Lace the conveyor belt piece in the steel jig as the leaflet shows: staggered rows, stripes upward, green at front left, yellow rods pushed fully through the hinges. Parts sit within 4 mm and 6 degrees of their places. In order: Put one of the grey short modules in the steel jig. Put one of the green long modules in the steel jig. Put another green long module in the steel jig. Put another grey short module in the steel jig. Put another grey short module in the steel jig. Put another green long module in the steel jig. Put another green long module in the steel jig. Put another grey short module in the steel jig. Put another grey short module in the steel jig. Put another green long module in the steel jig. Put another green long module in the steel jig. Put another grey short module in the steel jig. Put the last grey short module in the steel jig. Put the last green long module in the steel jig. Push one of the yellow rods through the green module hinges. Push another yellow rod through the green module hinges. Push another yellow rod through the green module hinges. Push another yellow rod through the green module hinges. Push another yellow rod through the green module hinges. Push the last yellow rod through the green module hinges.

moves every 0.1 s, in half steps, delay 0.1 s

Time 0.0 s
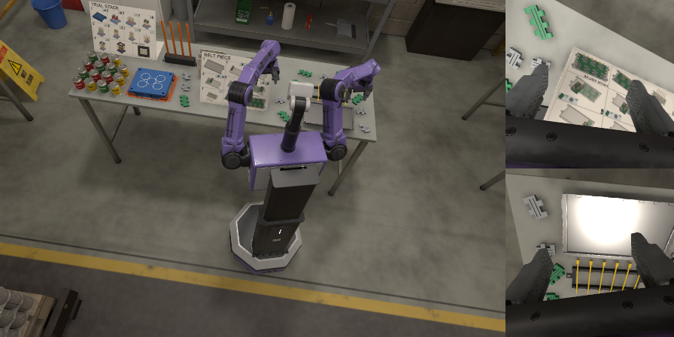C560 R661827549500600500401500487094e602754492 L537815560500600500401500487094e503756484

hold
R500496500 L500496500
R500484500e500484500 L500484500e500484500
R500466500e500466500 L500466500e500466500
R500448500e500450500 L500448500e500450500
R500436498e500444496 L500436498e500444500
R500434498e502444496 L500436498e500444500
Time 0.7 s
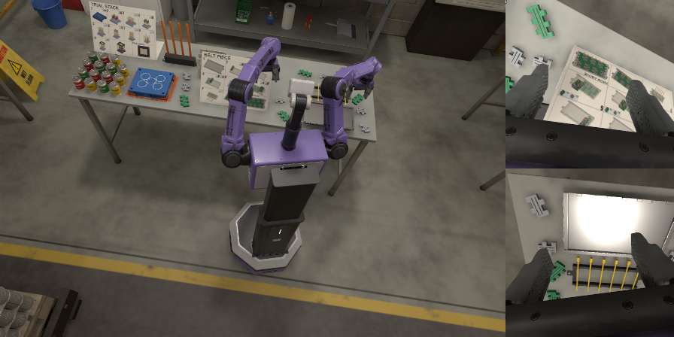C560 R661822549500600500401500487094e602750492 L537811561500600500401500487094e503752484

R500440500e500446498 L500440498e500446500
R500444500e500446500 L500444500e500448500
R500448500e500446500 L500446500e500448500
R500448500e500446500 L500448500e500448500
R500448500e500448500 L500448500e500448500
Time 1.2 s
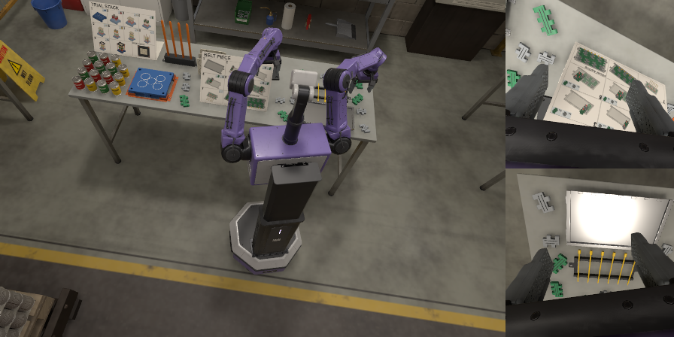C560 R661809549500600500401500487094e602738492 L537798560500600500401500487094e503741484

R500450500e500448502 L500452500e500448500
R500460500e498450504 L500460500e500448500
Re498466504 Le500464500
hold
hold
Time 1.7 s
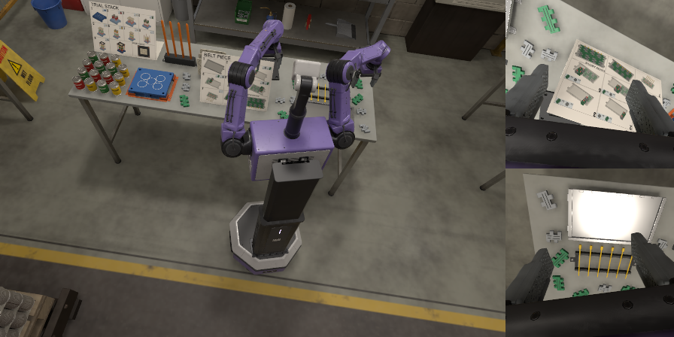C560 R661800549500600500401500487094e602727492 L538788560500600500401500487094e503730484

hold
hold
hold
hold
L492504499498498502500
L471520495494494505500
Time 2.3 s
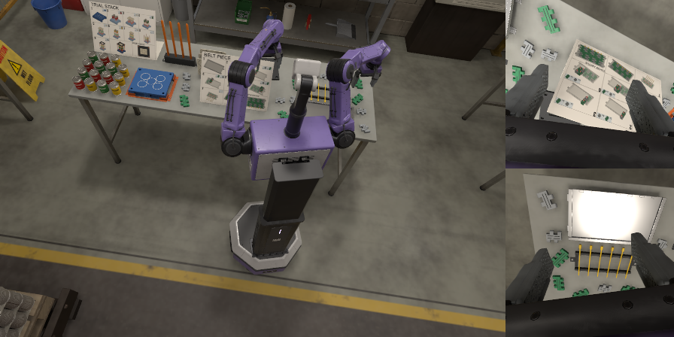C560 R661800549500600500401500487094e602727493 L537789560500600500401500487094e503730484

L440544488489488511500e498500500
L403570478482478516500e498498500
L363590460472470523500e498498500
L328604436465460528500e494498501
L299608405459450530500e494500499
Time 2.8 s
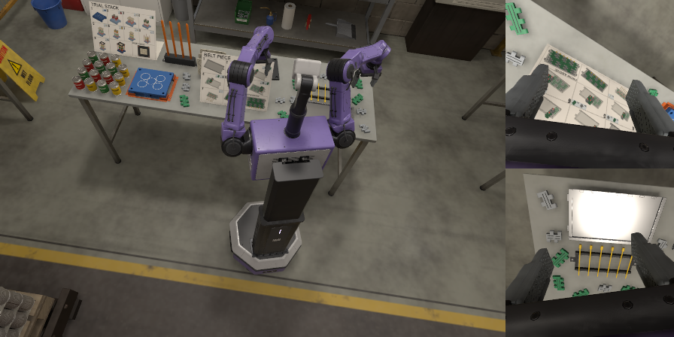C560 R661800549500600500401500487094e602727493 L520801556491599487404488474094e502729484

L283604370455442529500e492498497
L281590334453434527500e491496495
L296572300452428525500e491496493
L321554275454422521500e493494491
L358534262456420517500e495494490
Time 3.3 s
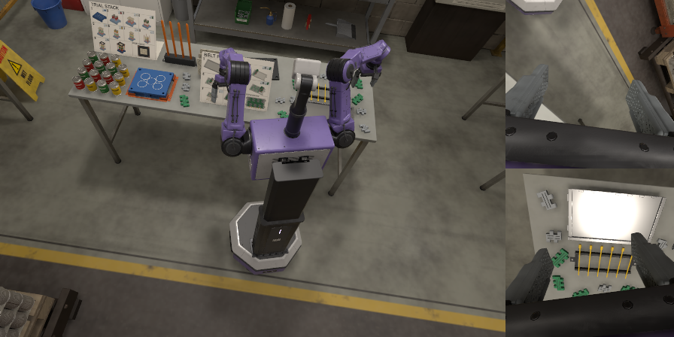C560 R661800549500600500401500487094e602727493 L476821525487586450428458445094e500729483

R500498498 L401518265461422512500e495494490
L443506279467426508500e497494490
L476500305472434503500e497494490
L499496337478442500500e499496494
L511496376482454500500
